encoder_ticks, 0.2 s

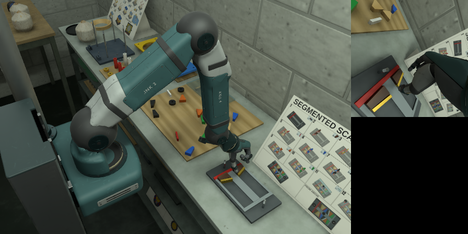R joints 9 48 126 -33 -25, 529 -74 60, 4 -27 -96, 98 19 -1, 32, tips 15 14 124, 15 79 125, 6 43 74. Torso joints 789. Base. Camera -55 -600 939, 38 65 -65, 86 -52 -2
2149,2591,3477,1677,1759,32,15,14,124,15,79,125,6,43,74,789,0,0,2048

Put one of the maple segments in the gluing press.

2094,2539,3493,1716,1778,32,15,15,124,15,79,125,6,43,74,789,0,0,2048
